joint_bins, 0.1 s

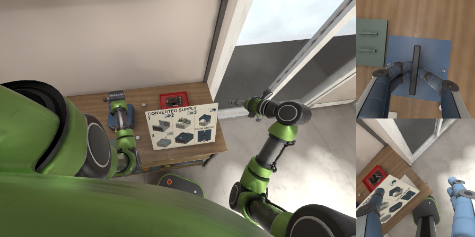R joints 4 5 131 45 -99 112, 523 -161 1239, 42 6 -91, -18 -97 -14, 126, tips 0 -75 146, 12 74 147, -12 74 147. L joints 37 3 93 -11 -58 164, 415 556 990, -23 27 -94, 89 45 -9, 8, tips 0 11 144, 12 -14 146, -12 -14 146. Torso joints 838. Base. Camera 94 22 1824, 43 15 -89, 33 -94 0

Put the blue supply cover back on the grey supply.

128 128 128 128 128 128 255 128 128 128 128 128 128 128 128 128 128 128 128 128 128 128 0 128 129 129 128 128 128 128 128 128 128 128 128 128
